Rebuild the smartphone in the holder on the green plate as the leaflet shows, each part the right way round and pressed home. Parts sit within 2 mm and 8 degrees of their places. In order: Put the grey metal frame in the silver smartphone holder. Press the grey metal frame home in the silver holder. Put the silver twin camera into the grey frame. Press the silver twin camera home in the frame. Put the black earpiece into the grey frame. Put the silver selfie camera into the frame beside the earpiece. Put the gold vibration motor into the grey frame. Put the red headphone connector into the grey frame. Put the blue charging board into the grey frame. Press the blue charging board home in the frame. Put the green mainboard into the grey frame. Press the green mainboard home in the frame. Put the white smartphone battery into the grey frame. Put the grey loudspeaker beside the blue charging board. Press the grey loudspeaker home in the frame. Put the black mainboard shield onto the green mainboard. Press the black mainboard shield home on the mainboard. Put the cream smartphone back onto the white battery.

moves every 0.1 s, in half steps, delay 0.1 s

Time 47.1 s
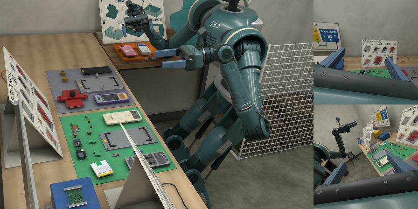C531 R490645643512512402403525491110e531693719 L510620520403510479481513597110e603677519

hold
E490500
E466500
E432500
E400500
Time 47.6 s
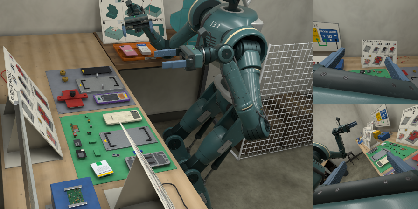C531 R490645643512512402403525491110e531693719 L510620520403510479481513597110e603677519

E379500
E375501
E388501
E416500
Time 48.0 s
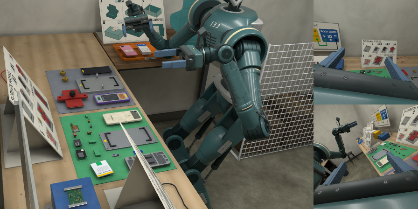C531 R490645643512512402403525491110e531693718 L510620520403510479481513597110e603677519

hold
hold
hold
hold
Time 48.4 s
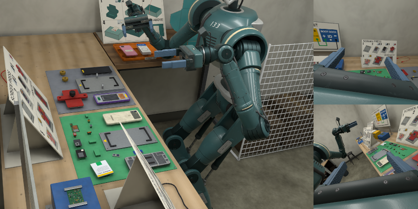C531 R490645643512512402403525491110e531693719 L510620520403510479481513597110e603677519

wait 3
R500502500 L500502500
R500514500e500514500 L500514500e500514500
R500528500e500528500 L500528500e500528500
R500532500e498534500 L500532500e500532498
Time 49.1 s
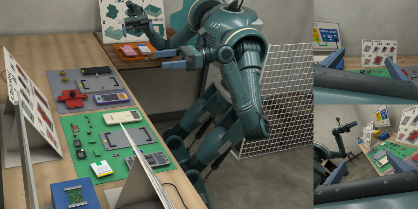C531 R491646643512512402403525491110e531694719 L510621520403510479481513597110e603679519

R500524500e498526500 L500524500e498524498
hold
hold
hold
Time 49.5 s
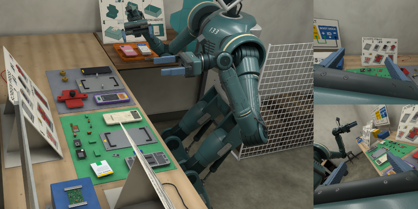C531 R490651643512512402403525491110e531699719 L510626520403510479481513597110e603684519

hold
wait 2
B502504504
B505509509
B508515515
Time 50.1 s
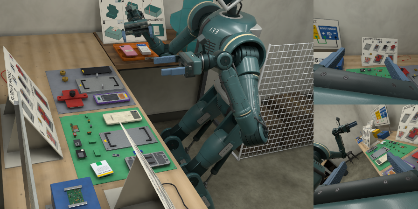C531 R490651642512512402404525491110e531699718 L510626520403510479480513597110e603684519

B511519519
B514524524
B516528528
B518533532
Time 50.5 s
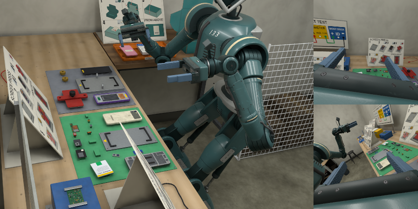C531 R488651628518512402404525486110e524699706 L514626507404510474475513596110e607684511

B519535535
B520537537
B520538538
B520538539
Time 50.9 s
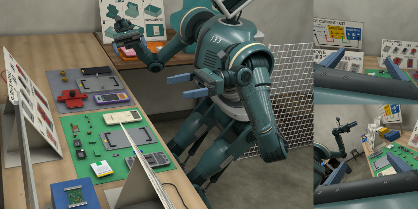C531 R486651601527512405406525476110e514699682 L524626483407510464466513593110e616684496

B520538538
B519536536
B518534533
B517530530
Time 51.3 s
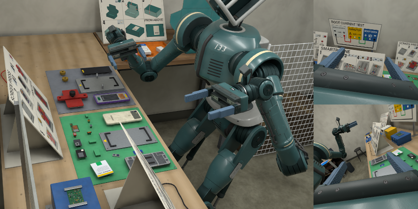C531 R487651571538512408409525466110e505699655 L538626458412510454455513589110e628684482

B515526526
B512522523
B509517518
B507512512
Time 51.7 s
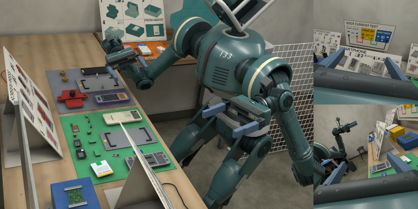C531 R489651549545513412412525459110e501699635 L549627441416511447449513585110e637684472

B504506506
hold
hold
R505512493505506504477
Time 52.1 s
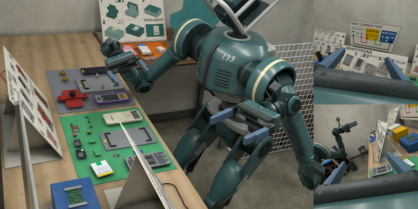C531 R490651543547513413413525457110e500699629 L553626437417510445447513583110e640684469

R508530480512514507500
R516550468525528513500
R520566458537540515500e500498520
R522574453548550516500e489492500
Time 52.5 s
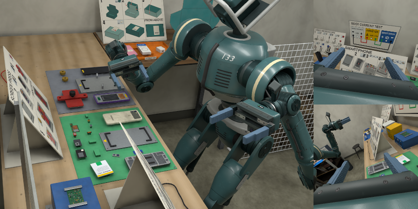C531 R492657540537523410408523468091e501699632 L553626437417510445447513583110e640684470

R522576453553556513500e476488464
R520570456557558509500e468484422
R518566456558560502500e466478388
R518562456557560493500e457454380
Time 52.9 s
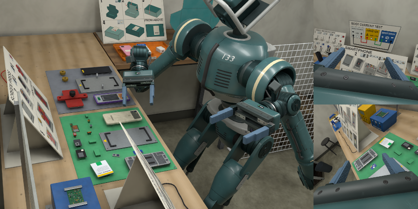C531 R497673530500558419402518513087e497697624 L553626437417510445446513583110e640684469

R521564459557560487500e449432383
R521566459555558482500e457426389
R522568457551556476500e478430396
R526572452548556468500e494436404
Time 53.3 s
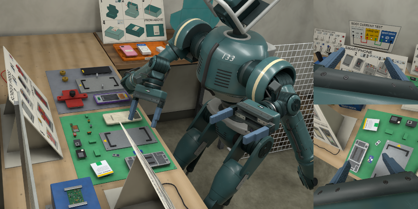C531 R501687521477586455419509558087e488685600 L553626437417510445446513583110e640684470

R527574451544556462500e504444417
R527568451535550463500e513460432
R526560454525540467500e516472446
R522542464514526478500e513480464
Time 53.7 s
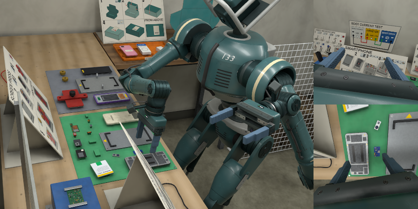C531 R506702511489599493451501587087e489673581 L553626437417510445446513583110e640684470

R515526474505514487500e505482478
R509512484500506494500e498482490
Re494486500
hold
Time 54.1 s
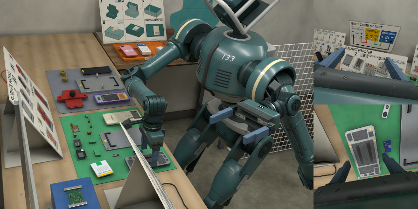C531 R509709505499600501464499593087e490669575 L553626437417510445446513583110e640684469

hold
hold
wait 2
R501500498
hold
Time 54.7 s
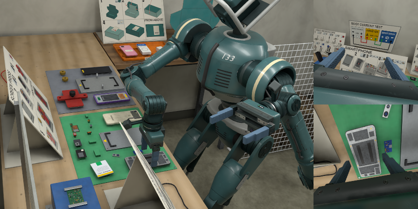C531 R509709505500600500464500593087e490668576 L553626437417510445447513583110e640684470

hold
hold
R499506502
R497510503
R497514503
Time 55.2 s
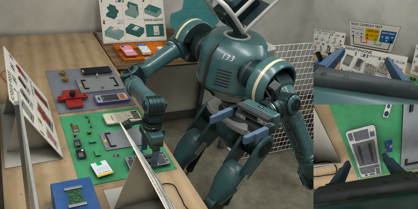C531 R509709505500600500464500593087e490668575 L553626437417510445447513583110e640684470

R497516503
R497516501
R498514499
R500510500497500501500
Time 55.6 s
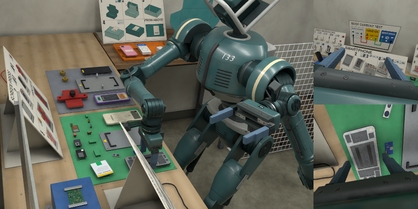C531 R508712505500600500464500593087e490669577 L553626437417510445447513583110e640684470

hold
R500502500500500500500
hold
R500500500500500500480
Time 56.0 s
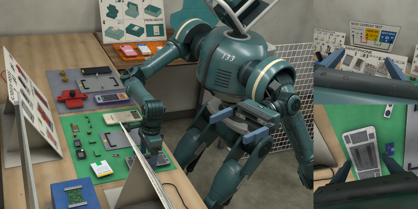C531 R508714505499600499464501593087e490670577 L553626437417510445447513583110e640684470

hold
hold
hold
hold
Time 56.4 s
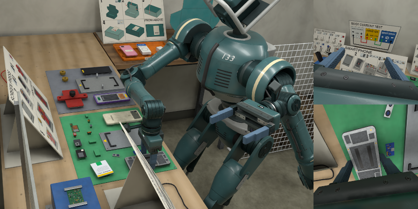C531 R508714505499600499464501593074e490670577 L553626437417510445447513583110e640684470

hold
R500500500500500500490
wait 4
R500488500500496500500
R499476502500488500500
R494470508500470500500
R490474518500450500500e471460512
R487480527500434500500
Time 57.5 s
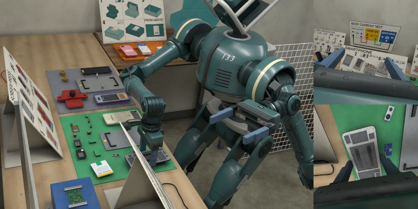C531 R508710506499600499454500589074e489668577 L553626437417510445447513583110e640684470

R482484532500424500500
R482492534500422500500
R482496532500422500500
R483498530500422500500
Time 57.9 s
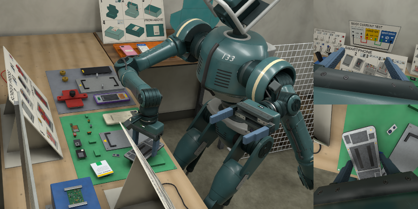C531 R505707512499600499415500553074e482661583 L553626437417510445447513583110e640684470

R484498528502422501500
R486498529500422500500
R486498529501422498500
R486498529501420498500
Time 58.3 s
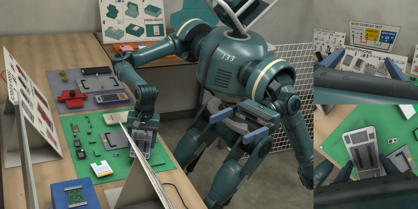C531 R501706518500600499400500499074e478659589 L553626437417510445447513583110e640684470

R484500528500420500500
R486500529500422500500
R486500529500422500500
R484502528500420500500
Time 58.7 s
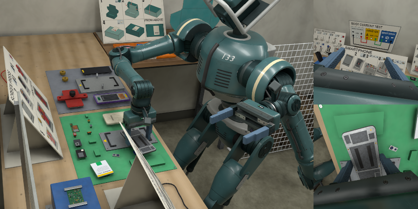C531 R498706525500600500417500444074e475656595 L553626437417510445447513583110e640684470

R483502530500420500500
R485504531500420500500
R484506532500420500500
R482508534500422500500
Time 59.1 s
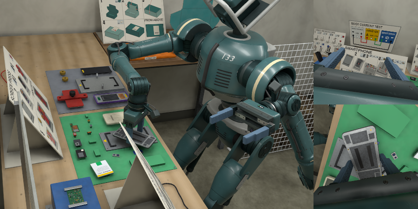C531 R495707531500600500463500407074e473654602 L553626437417510445447513583110e640684470

R482510534500424500500
R483516530500432500500
R486520524502444501500
R491520516502462501500
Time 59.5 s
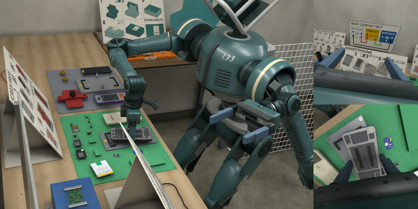C531 R491709538500600500517500401074e471653610 L553626437417510445447513583110e640684470

R497516507500478500500
R498510504500490500500
R499504502500496500500
R500500500
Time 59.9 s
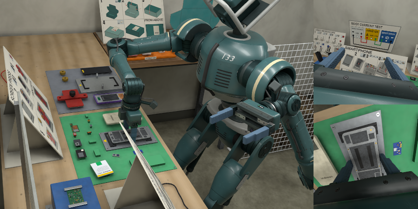C531 R490713540499600500536501407074e471654612 L553626437417510445447513583110e640684470

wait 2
R498500499
R496502500
hold
R497504501
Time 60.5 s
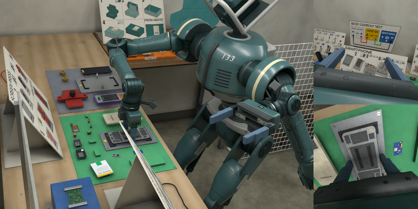C531 R489713540499600500536501407074e471654612 L553626437417510445447513583110e640684470

R500504500
R500506500
hold
R500504500500500500510
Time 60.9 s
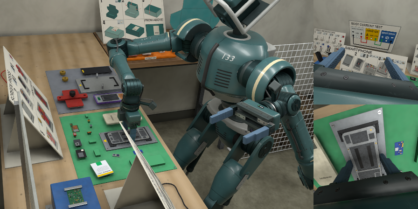C531 R489714540499600500536500407074e471654612 L553626437417510445447513583110e640684470

R500502500500500500505
R500500500
R500492500
R500486500
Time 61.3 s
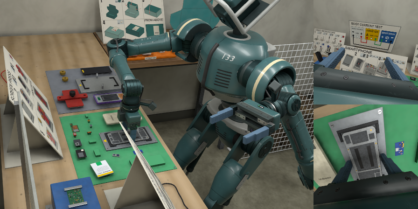C531 R489714540499600500536500407079e471655612 L553626437417510445447513583110e640684470

R500488500
hold
hold
R500500500500500500480
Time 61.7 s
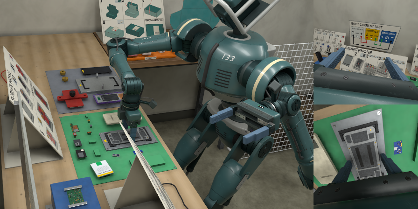C531 R489712540499600500536501407079e471654612 L553626437417510445447513583110e640684470

hold
hold
hold
hold
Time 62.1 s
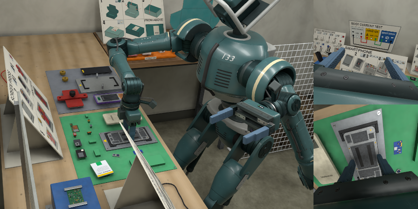C531 R489712540499600500536501407059e471654612 L553626437417510445447513583110e640684470

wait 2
R500506500
R500512500
R501518503
R500522504
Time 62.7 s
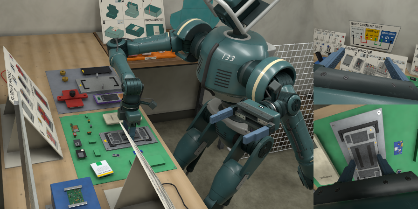C531 R489713540499600500536500407059e471654612 L553626437417510445447513583110e640684470

R500528504
R500532504504500500500
hold
hold
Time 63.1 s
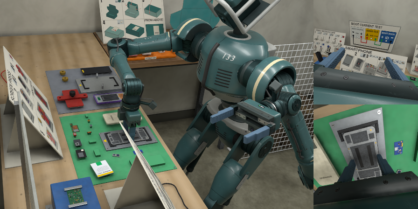C531 R489713540499600500536500407059e471654612 L553626437417510445446513583110e640684470

hold
R500520504503500499500
R501510503
R501492503
R499474497500504500500
R492460473500514500500
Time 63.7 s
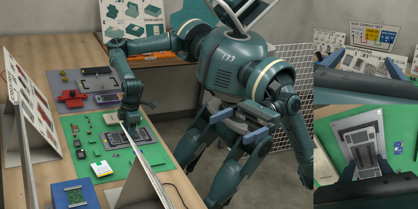C531 R489713540500600501536501407059e471654612 L553626437417510445447513583110e640684470

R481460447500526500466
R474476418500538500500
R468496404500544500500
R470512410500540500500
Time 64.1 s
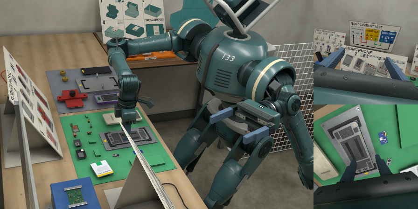C531 R486706530500600500519500402047e472651603 L553626437417510445446513583110e640684469

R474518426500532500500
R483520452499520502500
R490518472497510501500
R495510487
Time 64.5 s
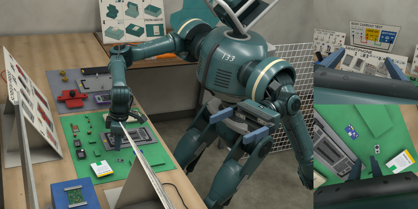C531 R480709514500600501496501400025e477652589 L553626437417510445446513583110e640684469

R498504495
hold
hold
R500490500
